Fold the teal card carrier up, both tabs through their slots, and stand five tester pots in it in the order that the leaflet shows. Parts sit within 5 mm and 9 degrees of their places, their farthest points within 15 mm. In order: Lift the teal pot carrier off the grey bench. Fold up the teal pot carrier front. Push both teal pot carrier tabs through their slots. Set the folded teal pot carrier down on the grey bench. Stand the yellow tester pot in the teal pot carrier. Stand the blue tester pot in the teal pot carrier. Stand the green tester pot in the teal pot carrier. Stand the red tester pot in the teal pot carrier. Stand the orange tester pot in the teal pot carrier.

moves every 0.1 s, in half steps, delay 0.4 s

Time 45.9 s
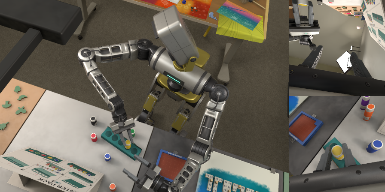C559 R507784351532570436410500456028e450736446 L508756321417501556445482419070e597779343

R500534500
R500536500
R500536500
R500534500
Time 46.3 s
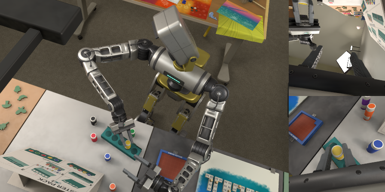C559 R507785351532570436411500455028e450736446 L508756321417501556445482419070e597779343

R500522500
hold
hold
R499500501500500500510
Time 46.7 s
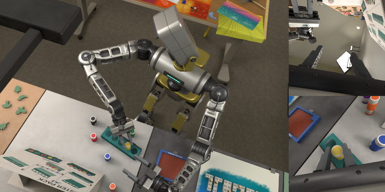C559 R507793351532570436411500455028e451741445 L508756321417501556445483419070e597779343

hold
R500498500
hold
R500496500
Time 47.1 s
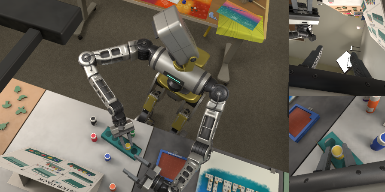C559 R507795351532569436411500455030e451742445 L508756321417501556445482419070e597779343

R499484501
R493468504500502500500
R482460500500504500500e495472512
R468464494500506500514
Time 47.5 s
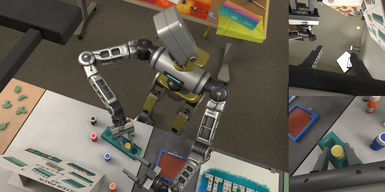C559 R507795351532569436411500455038e451742445 L508756321417501556445482419070e597779343

R447480480500506500500
R427496469500506500500
R420502464499506499500
R424504466499506499500
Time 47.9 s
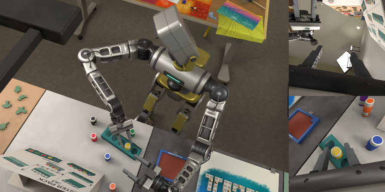C559 R504788351531569435410500457040e450739447 L508756321417501556445482419070e597778343

R437502471499506501500
R455502479
R477500489500502500500
R492500497
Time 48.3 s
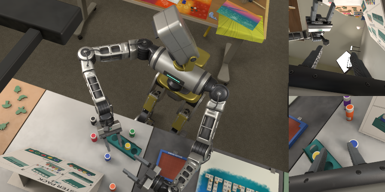C559 R489787345528569433408501461052e450738449 L508756321417501556445483419070e597778343

hold
hold
R505516490
R507532481
